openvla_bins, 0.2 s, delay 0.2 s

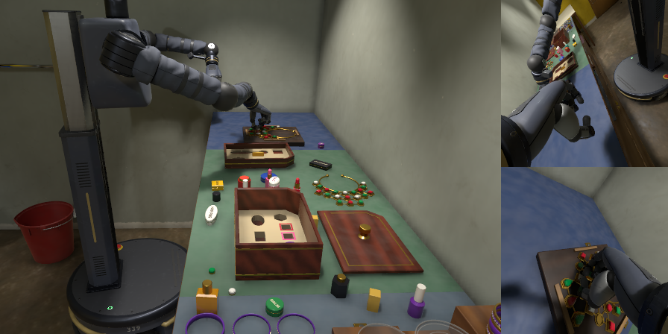R 38 -173 1624, 1 91 42, 71 -30 64, 0, tips 17 36 106, 19 54 108, 7 44 74, -10 40 66, -21 39 60. L -194 -355 1722, -2 94 35, -16 -34 93, 16, tips 17 -25 106, 17 -69 107, 6 -43 74, -10 -40 66, -22 -39 60. Base. Camera 1290, 2 -92 -39

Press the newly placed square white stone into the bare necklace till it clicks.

128 133 130 128 128 128 0 128 130 128 128 128 128 128 128 128 128 128 128 128 128 128 128 128 128 128 128 128 43 128 128 128 128 128 128 128 128 128 128 128 128 128 128 128 128 128 128
